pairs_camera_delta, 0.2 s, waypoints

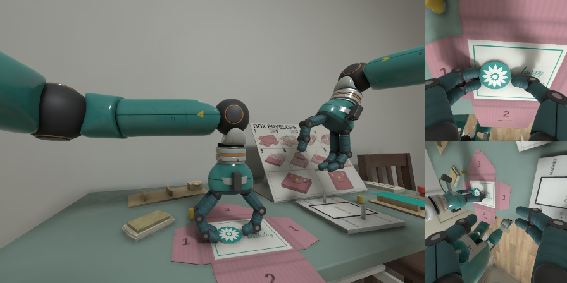R 237 35 347, -54 83 -14, 81 56 19, 66, tips 0 -42 142, 12 41 143, -12 41 143. L 35 187 296, 0 100 0, 98 0 18, 48, tips 0 33 130, 12 -32 132, -12 -32 132. Base. Head 9 0. Camera 191, 0 -100 0

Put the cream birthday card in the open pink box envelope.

R: position x=+0 y=+0 z=+0 grip=+1 thumb thumb_x=+0 thumb_y=+0 thumb_z=+0 index index_x=+0 index_y=+0 index_z=+0 middle middle_x=+0 middle_y=+0 middle_z=+0 | L: position x=-1 y=+2 z=+0 rotation rx=-0.1 ry=+0.0 rz=-0.1 grip=+3 thumb thumb_x=+0 thumb_y=+0 thumb_z=+0 index index_x=+0 index_y=-5 index_z=+3 middle middle_x=+0 middle_y=-1 middle_z=+0 | base forward=+0 left=+0 turn_left=+0.0 | head pan=-0.1 tilt=+0.1
